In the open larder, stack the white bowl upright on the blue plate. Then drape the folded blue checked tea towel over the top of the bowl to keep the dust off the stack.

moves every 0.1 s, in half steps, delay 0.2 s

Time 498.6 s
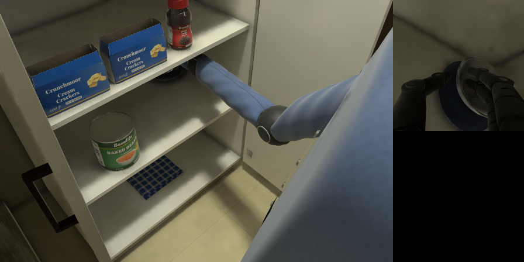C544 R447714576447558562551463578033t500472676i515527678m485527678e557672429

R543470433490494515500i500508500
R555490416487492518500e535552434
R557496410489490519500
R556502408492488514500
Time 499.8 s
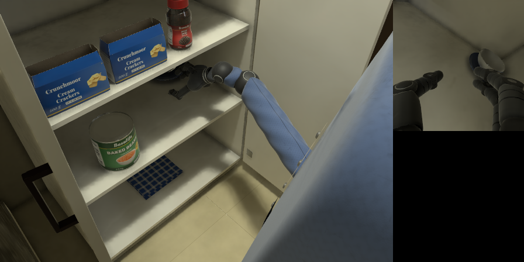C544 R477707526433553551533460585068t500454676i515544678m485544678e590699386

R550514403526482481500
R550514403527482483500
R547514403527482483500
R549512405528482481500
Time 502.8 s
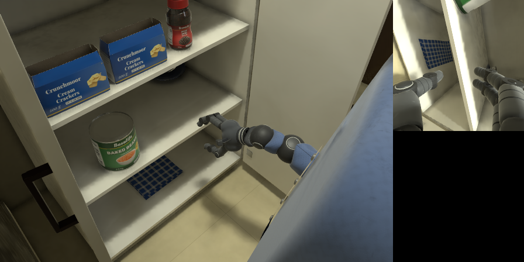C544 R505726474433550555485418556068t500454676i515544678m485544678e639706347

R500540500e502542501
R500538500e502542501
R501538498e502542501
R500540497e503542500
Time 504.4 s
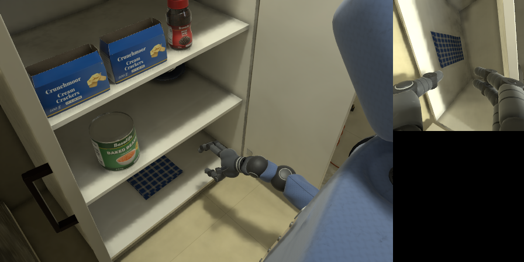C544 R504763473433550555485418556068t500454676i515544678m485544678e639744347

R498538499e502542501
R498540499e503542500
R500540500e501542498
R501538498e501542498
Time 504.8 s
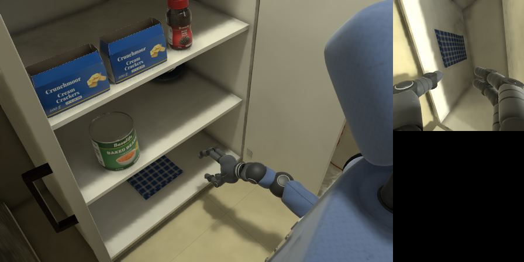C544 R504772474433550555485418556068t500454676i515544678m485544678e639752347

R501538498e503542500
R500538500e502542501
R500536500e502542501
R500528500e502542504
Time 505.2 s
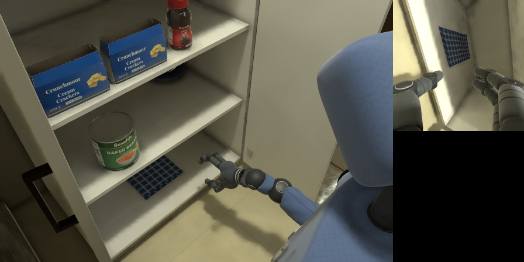C544 R505779473433550555485418556068t500454676i515544678m485544678e639759346

R500518500e503532502
R498508499e502518501
hold
hold
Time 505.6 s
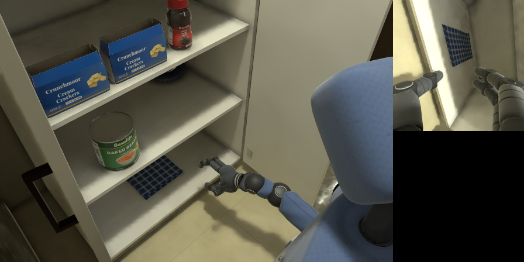C544 R504785474433550555485418556068t500454676i515544678m485544678e639768347

hold
R484502508507496493500
R467506518515492486500
R451510527520490480500
R442514530522488476500
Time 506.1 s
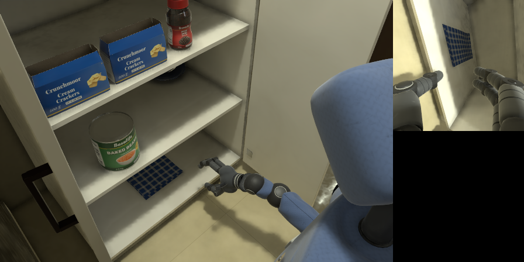C544 R502786475434550556481417552068t500454676i515544678m485544678e637768350

R435514532524486473500
R434514534525486471500
R436512535525486471500
R436512535524486473500
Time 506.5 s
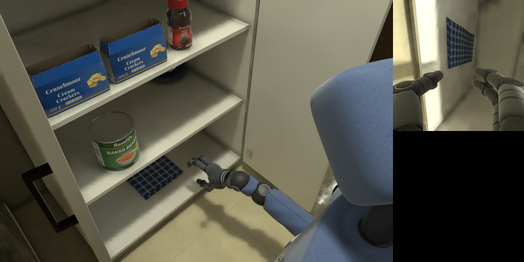C544 R492789480437552557465415539068t500454676i515544678m485544678e631770358

R434514534524484473500
R434514534525484471500
R436514535525486471500
R434512534524486473500
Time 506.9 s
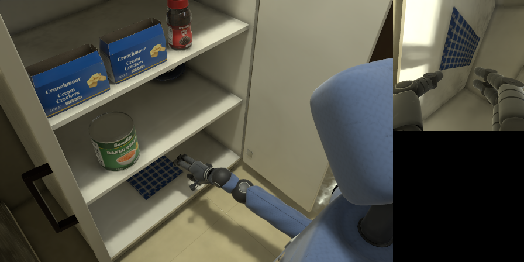C544 R478793488441554560445419519068t500454676i515544678m485544678e622770373

R432512537524484473500
R428512542523484472500
R425510547520482472500
R419508551518480471500
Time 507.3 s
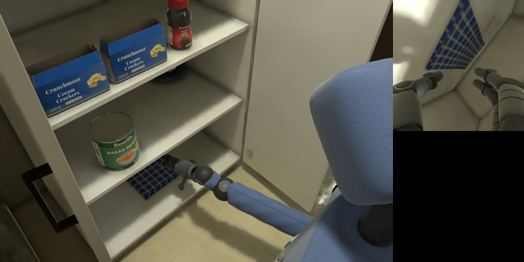C544 R462797497446554564427432495068t500454676i515544678m485544678e609766393

R416506558517478470500
R411506562512478469500
R409504565509478470500
R409504565509478470500
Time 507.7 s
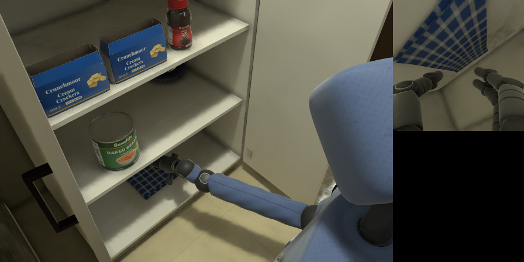C544 R445799509449557564416451476068t500454676i515544678m485544678e593760410

R408504567509476470500
R411504566509476470500
R417510564507482476500
R426518558504486483500
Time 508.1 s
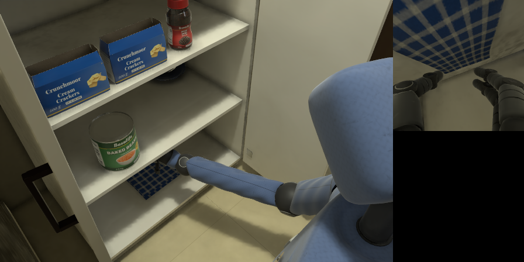C544 R426801523452563561413473459068t500454676i515544678m485544678e571748426

R438528552503492490500
R449532550
R458532539
R469524527
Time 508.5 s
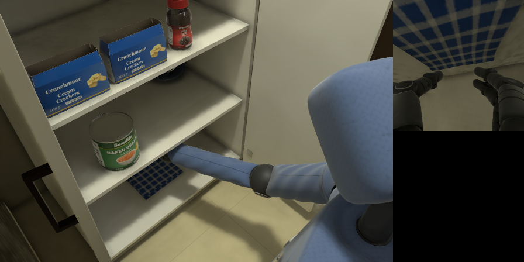C544 R412807536455566560414485451068t500454676i515544678m485544678e550736432

R483512513
hold
hold
R501496498
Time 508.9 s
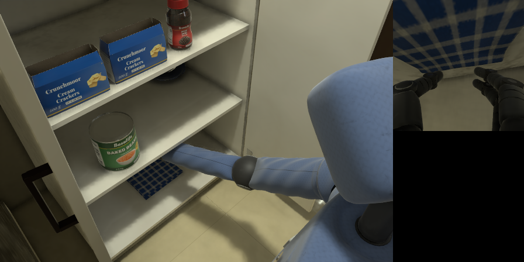C544 R406812541455566559414485451068t500454676i515544678m485544678e541731433

R501498498
R501502498
R500506497500498500500
R500508497
R501508498
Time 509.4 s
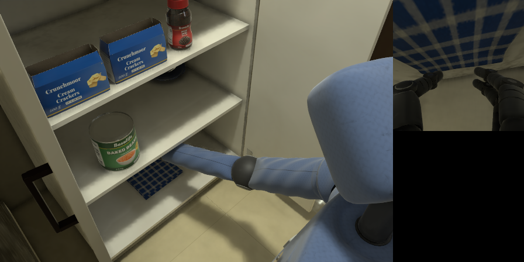C544 R406812541454567559414484451068t500454676i515544678m485544678e540731433

R501508498498500499500
R501508498
R498506499
R500506497
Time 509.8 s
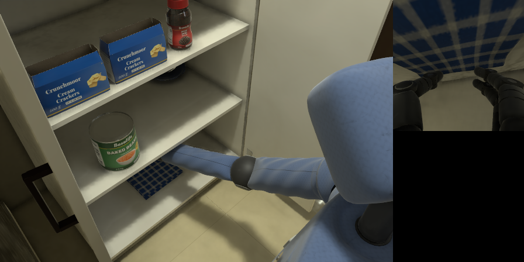C544 R406815541454567558414484451068t500454676i515544678m485544678e539730433

R501506498
R503508500
R500508500
R501508498
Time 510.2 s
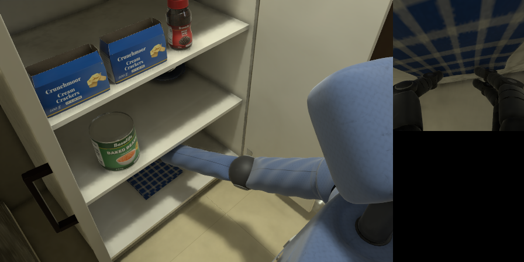C544 R406817541454567558414484451068t500454676i515544678m485544678e538730432

R501496498t500500501
hold
hold
hold
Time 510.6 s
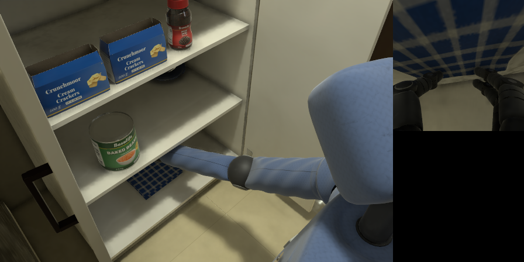C544 R406817541455567559414485451067t500454676i515544678m485544678e538730432

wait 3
R500500500499500502500
R500502500t500501500i500499500m500499500
R500504500500500503500t500505500i500495500m500495500
hold
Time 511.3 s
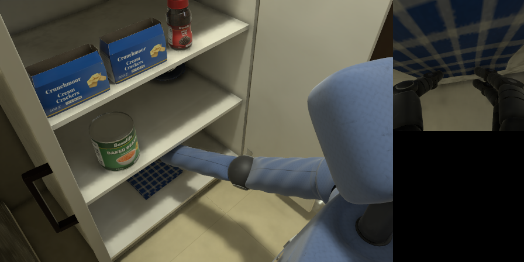C544 R406817541454567558414484451067t500454677i515544678m485544678e537730432

R501502498499500502500t500505500i500495500m500495500
Rt500505500i500495500m500495500
Rt500505500i500495500m500495500
R498504499t500505500i500495500m500495500
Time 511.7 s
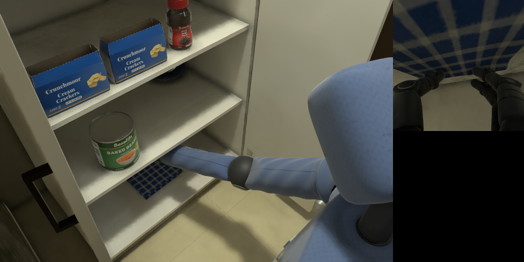C544 R406817541454567559414484451057t500459677i515539678m485539678e537730432

Rt500505500i500495500m500495500
R501502498t500505500i500495500m500495500
R501502498t500505500i500495500m500495500
Rt500505500i500495500m500495500
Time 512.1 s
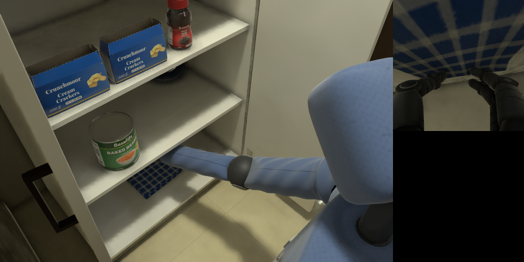C544 R406817541454567559414484451047t500464677i515533678m485533678e537730432

Rt500505500i500495500m500495500
R500502500t500505500i500495500m500495500
Rt500505500i500495500m500495500
Rt500505500i500495500m500495500
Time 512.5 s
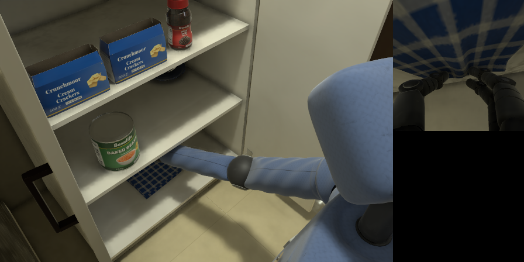C544 R406817541454567559414484451039t500468677i515531678m485528678e537729432

R503504500t500505500i500494500m500495500
Rt500505500m500495500
Rt500506500i500499500m500495500
R503504502t500506500m500495500
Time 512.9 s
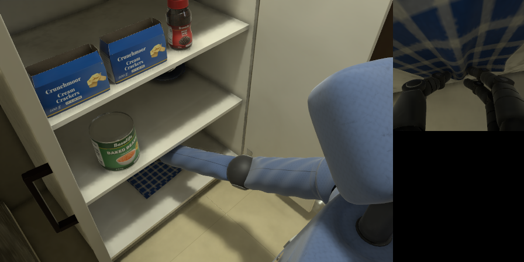C544 R405817541453567558415483451029t500474677i515528679m485521678e536729432

Rt500506500m500495500
Rt500506500m500495500
Rt500506500m500495500
Rt500506500m500495500
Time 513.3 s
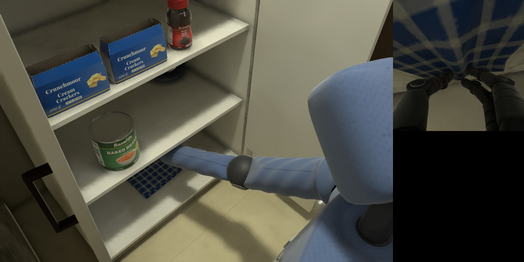C544 R405818541453567558415482451019t500481677i515529678m485515678e536729432

Rt500506500m500495500
Rt500506500m500495500
Rt500506500m500495500
Rt500506500m500495500
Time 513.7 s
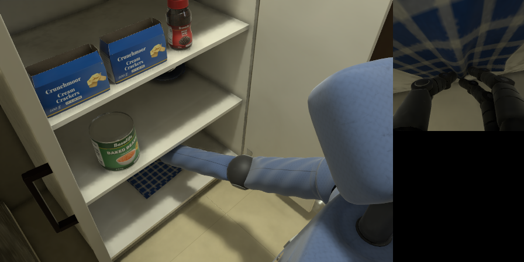C544 R405818541453567558415482451009t500487677i515529678m485510678e536729432

Rt500506500m500494500
Rt500508496i500493498m500495497
R502504501t500519490i500482495m500485493
Rt500529482i500473491m500477487
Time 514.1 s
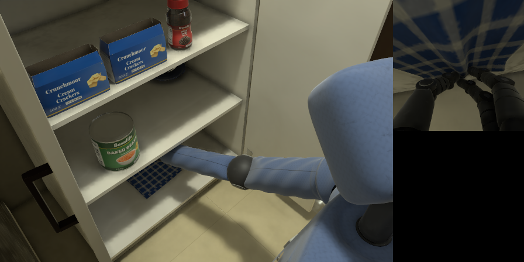C544 R405818541453567558415482451002t500493677i515529678m485505679e537729432

Rt500528482i500473491m500476487
Rt500524484i500481493
hold
hold
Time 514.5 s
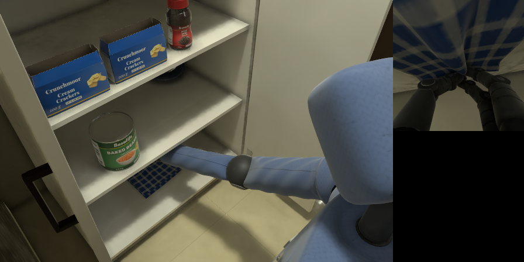C544 R405817541453567558415482451000t500499674i515518675m485505678e536729432

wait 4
R510480493504500501500
R520460485510500503500
R526442477514500505500
R527428473514500508500
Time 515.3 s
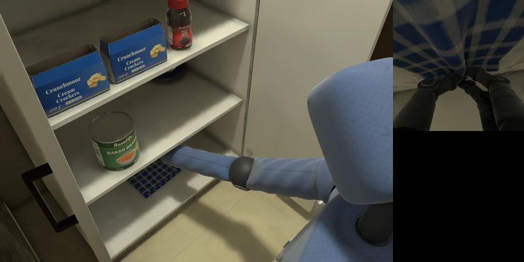C544 R407814540453565560415483451000t500499674i515516675m485505678e543733432

R529424469514500508500
R532426466516500509500
R536430457516500509500
R544438448515500506500
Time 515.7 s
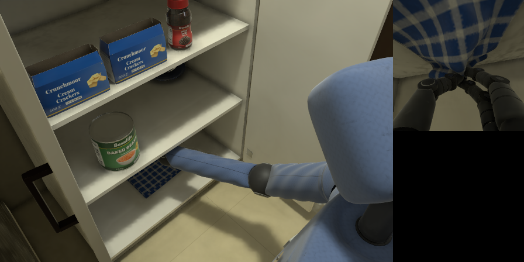C544 R413800534450556566415484449000t500499674i515516675m485505678e560741431

R555448434517502504500
R563458422519504504500
R567464413519506504500
R567464413518506503500
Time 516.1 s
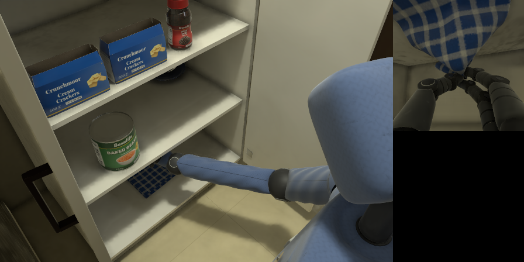C544 R424789521449547572415486449000t500499674i515516675m485505678e579747430

R567466413518506503500
R569466414518506503500
R570466412518506503500
R570464412518506503500
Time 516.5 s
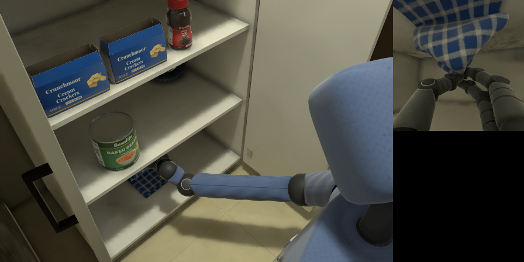C544 R438782503451538578414490450000t500499674i515516675m485505678e594750427

R570466412519506501500
R569464414519508501500
R567466413518508503500
R567466413519508504500e526524457
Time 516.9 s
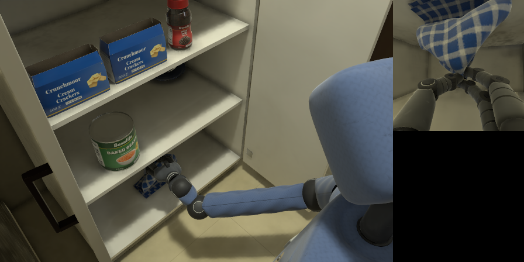C544 R451776488452529583413494451000t500499674i515516675m485505678e602752424

R571464415520508502500e527524455
R571462418518508503500e531526446
R576452432512508501500e545536417
R581442452508508499500e558542392
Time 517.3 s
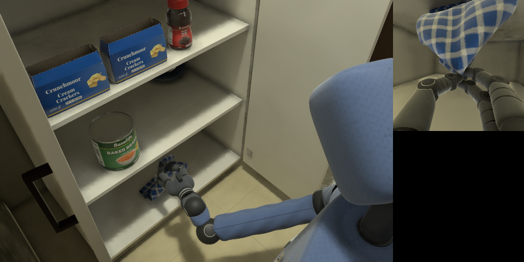C544 R467768468455517588411499455000t500499674i515516675m485505678e612757414

R583430483502508497500e561538384
R582422512497508498500e554530391
R578418531492508497500e540524406
R578420539491506496500e531510451
